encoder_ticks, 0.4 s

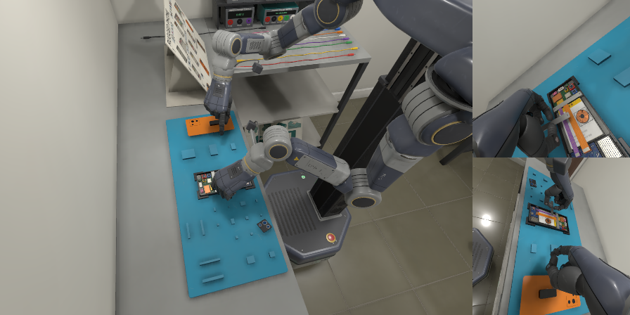R joints 58 43 -76 107 57 -88 -24, 413 -156 875, -9 -17 -98, 49 85 -19, 0, tips 33 78 94, 28 109 121, 5 40 64, -10 37 59, -22 38 55. L joints -16 6 -7 108 -15 -80 23, 456 98 831, 1 1 -100, -100 -5 -1, 0, tips 17 -35 106, 19 -56 108, 7 -44 70, -9 -41 62, -21 -40 56. Torso joints 576. Base. Camera 553 447 1518, -18 -55 -82, -97 24 5
2704,2542,1185,3269,2694,1042,1777,0,33,78,94,28,109,121,5,40,64,-10,37,59,-22,38,55,1870,2122,1971,3277,1878,1134,2314,0,17,-35,106,19,-56,108,7,-44,70,-9,-41,62,-21,-40,56,576,0,0,2048

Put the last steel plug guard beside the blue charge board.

2704,2542,1185,3269,2694,1043,1777,0,33,78,95,29,110,121,5,40,64,-10,37,59,-22,37,55,1797,2052,1908,3326,1797,1110,2446,0,18,-37,106,19,-55,107,7,-44,69,-10,-41,62,-21,-40,56,576,0,0,2048
